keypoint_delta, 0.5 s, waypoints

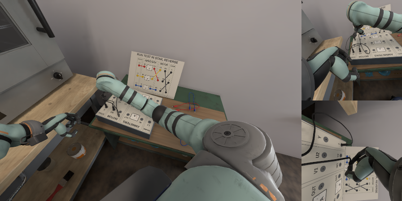R -122 445 469, 50 84 18, -35 0 94, 2, tips 15 29 90, 15 49 91, 6 38 53. L -244 388 179, 47 88 8, 17 0 -98, 11, tips 14 -22 90, 14 -57 92, 6 -36 62. Base. Head -36 41. Camera 612, 7 75 66, 100 -9 0

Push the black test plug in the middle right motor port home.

R543481514396538471392538458t501509496i502491495m500500501 L501500501498501504500501495t500500500i500500500m500500500 B500500500 E500500
